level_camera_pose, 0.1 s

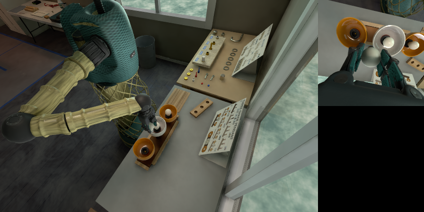R -132 817 470, 2 100 0, 59 -1 81, 45. Base. Camera 1144, -8 80 60, 100 10 0
R467704368502600500559499581045 B500500500

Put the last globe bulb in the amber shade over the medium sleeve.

R456708358501600499540500592039
